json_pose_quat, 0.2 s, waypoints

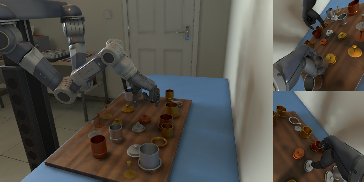R 583 -72 119, 1 0 -100, 94 34 1, 44, tips 15 6 125, 15 86 125, 6 44 74, -9 40 65, -22 39 59. L 450 78 100, -1 0 -100, -89 46 1, 27, tips 15 -17 124, 15 -75 125, 6 -43 68, -10 -41 60, -22 -40 55. Base. Camera 815 -764 458, -34 87 -36, 94 35 -5
{"right": {"position": [0.583, -0.072, 0.119], "rotation": [0.002, 0.576, 0.817, 0.003], "gripper": 0.044, "thumb": [0.015, 0.006, 0.125], "index": [0.015, 0.086, 0.125], "middle": [0.006, 0.044, 0.074], "ring": [-0.009, 0.040, 0.065], "little": [-0.022, 0.039, 0.059]}, "left": {"position": [0.450, 0.078, 0.100], "rotation": [0.004, 0.518, -0.855, -0.001], "gripper": 0.027, "thumb": [0.015, -0.017, 0.124], "index": [0.015, -0.075, 0.125], "middle": [0.006, -0.043, 0.068], "ring": [-0.010, -0.041, 0.060], "little": [-0.022, -0.040, 0.055]}, "base": [0.000, 0.000, 0.000]}

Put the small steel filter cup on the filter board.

{"right": {"position": [0.554, -0.116, 0.119], "rotation": [-0.001, 0.576, 0.818, 0.000], "thumb": [0.015, 0.007, 0.125], "index": [0.015, 0.087, 0.125]}, "left": {"position": [0.495, 0.096, 0.102], "rotation": [-0.001, 0.532, -0.847, -0.003], "gripper": 0.012, "thumb": [0.015, -0.022, 0.124], "index": [0.015, -0.071, 0.125], "ring": [-0.011, -0.041, 0.060], "little": [-0.021, -0.040, 0.055]}}
